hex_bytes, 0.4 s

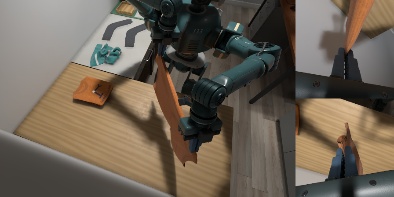R 67 490 533, -9 100 -2, 98 9 19, 3. L 154 491 99, 1 90 -44, 98 8 20, 4. Base. Camera 1673, 1 87 50, 100 -1 0

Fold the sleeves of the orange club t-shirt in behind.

76A5D97C48E27BA611FFF77F9187B27F78045E2F7F800800800
